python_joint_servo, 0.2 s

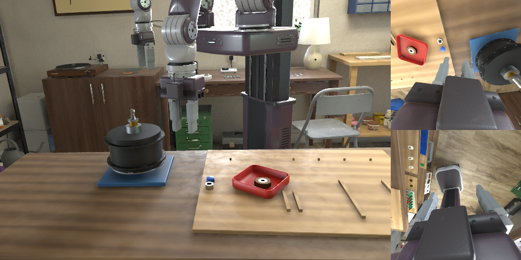R joints -9 11 30 125 0 14 9, 317 -148 247, 0 0 -100, 0 -100 0, 94. L joints 30 33 43 75 1 28 5, 413 393 162, 0 -1 -100, 58 -81 1, 33. Torso joints 870. Base. Camera 725 1093 412, -41 -85 -32, -89 45 -4
right.servo_j([-0.154, 0.188, 0.529, 2.183, 0.004, 0.242, 0.150])
right.gripper.move(0.094)
left.servo_j([0.527, 0.577, 0.758, 1.317, 0.014, 0.493, 0.082])
left.gripper.move(0.033)
torso.move(0.870)
base.move(0.000, 0.000, 0.000)

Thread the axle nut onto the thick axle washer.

right.servo_j([-0.155, 0.188, 0.529, 2.182, 0.000, 0.243, 0.154])
left.servo_j([0.595, 0.654, 0.767, 1.272, 0.001, 0.449, 0.183])
